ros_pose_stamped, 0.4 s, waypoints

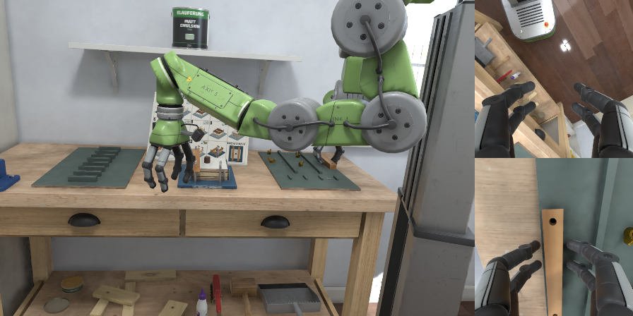R 143 -693 909, 0 0 -100, 92 39 0, 41, tips 18 -29 146, 18 28 146, -18 29 147, -18 -29 147. L 482 126 1024, 0 -1 -100, 25 97 -1, 60, tips 18 38 147, 18 -38 147, -18 -38 146, -18 38 146. Base. Camera 107 893 1323, 26 -93 -27, -96 -28 6
right_pose: {position: {x: 0.1433, y: -0.6928, z: 0.9089}, orientation: {x: -0.551, y: -0.835, z: 0.002, w: 0.002}}
right_gripper: {position: 0.0410}
right_thumb: {thumb_x: 0.0183, thumb_y: -0.0286, thumb_z: 0.1464}
right_index: {index_x: 0.0184, index_y: 0.0283, index_z: 0.1464}
right_middle: {middle_x: -0.0184, middle_y: 0.0293, middle_z: 0.1467}
right_ring: {ring_x: -0.0184, ring_y: -0.0290, ring_z: 0.1466}
left_pose: {position: {x: 0.4817, y: 0.1262, z: 1.0239}, orientation: {x: 0.125, y: 0.992, z: -0.003, w: 0.001}}
left_gripper: {position: 0.0596}
left_thumb: {thumb_x: 0.0184, thumb_y: 0.0380, thumb_z: 0.1467}
left_index: {index_x: 0.0184, index_y: -0.0375, index_z: 0.1466}
left_middle: {middle_x: -0.0184, middle_y: -0.0380, middle_z: 0.1464}
left_ring: {ring_x: -0.0184, ring_y: 0.0378, ring_z: 0.1463}
base: {forward: 0.0000, left: 0.0000, turn_left: 0.000}

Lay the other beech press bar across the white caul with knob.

right_pose: {position: {x: 0.1431, y: -0.6928, z: 0.9079}, orientation: {x: -0.555, y: -0.832, z: 0.002, w: 0.002}}
right_gripper: {position: 0.0256}
right_thumb: {thumb_x: 0.0183, thumb_y: -0.0237, thumb_z: 0.1454}
right_index: {index_x: 0.0184, index_y: 0.0217, index_z: 0.1454}
right_middle: {middle_x: -0.0184, middle_y: 0.0215, middle_z: 0.1458}
right_ring: {ring_x: -0.0184, ring_y: -0.0221, ring_z: 0.1456}
left_pose: {position: {x: 0.4818, y: 0.1261, z: 1.0239}, orientation: {x: 0.125, y: 0.992, z: -0.003, w: 0.002}}
left_gripper: {position: 0.0600}
left_thumb: {thumb_x: 0.0184, thumb_y: 0.0380, thumb_z: 0.1468}
left_index: {index_x: 0.0184, index_y: -0.0377, index_z: 0.1462}
left_middle: {middle_x: -0.0184, middle_y: -0.0380, middle_z: 0.1460}
left_ring: {ring_x: -0.0184, ring_y: 0.0380, ring_z: 0.1461}
base: {forward: 0.0000, left: -0.0001, turn_left: 0.000}
